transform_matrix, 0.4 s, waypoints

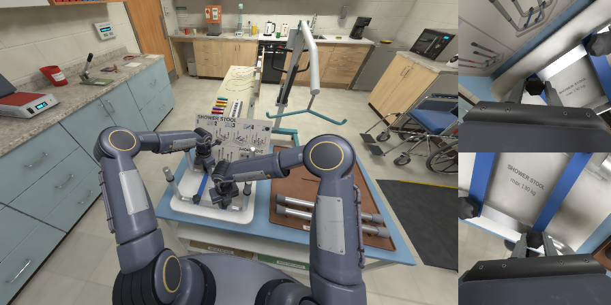R 370 93 72, 0 0 -100, 53 -85 0, 30. L 542 221 73, 0 0 -100, -68 -74 0, 41. Base. Camera 54 16 728, 69 12 -71, 18 -98 0
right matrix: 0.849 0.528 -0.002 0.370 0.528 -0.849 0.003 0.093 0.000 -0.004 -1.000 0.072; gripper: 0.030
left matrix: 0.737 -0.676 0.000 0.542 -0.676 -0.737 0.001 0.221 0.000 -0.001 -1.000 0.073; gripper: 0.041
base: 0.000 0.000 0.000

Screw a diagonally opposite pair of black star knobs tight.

right matrix: 0.948 -0.318 0.000 0.369 -0.318 -0.948 0.002 0.094 -0.001 -0.002 -1.000 0.072; gripper: 0.001
left matrix: 0.989 0.147 0.006 0.542 0.147 -0.989 0.001 0.220 0.006 0.000 -1.000 0.073
